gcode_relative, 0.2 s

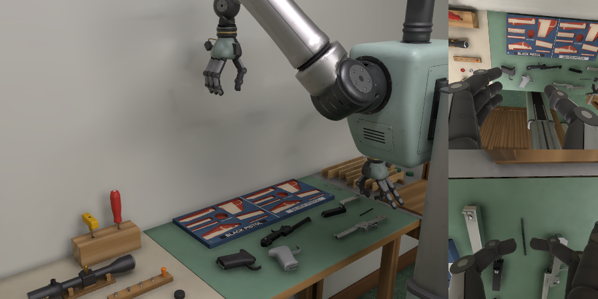R 325 -312 50, -1 -1 -100, -100 -7 1, 17, tips 0 -18 129, 23 101 131, 0 17 131, -23 101 131. L 519 206 490, 0 0 -100, 0 -100 0, 63, tips 0 41 145, 23 -39 146, 0 -39 146, -23 -39 146. Base. Camera -533 1021 739, 75 -58 -32, -61 -79 0

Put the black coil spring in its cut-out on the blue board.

T1 G91 G1 X-1.3 Y-4.2 Z-6.5 A0.0 B0.0 C0.0 S16.6
T2 G91 G1 X-0.3 Y-0.4 Z0.2
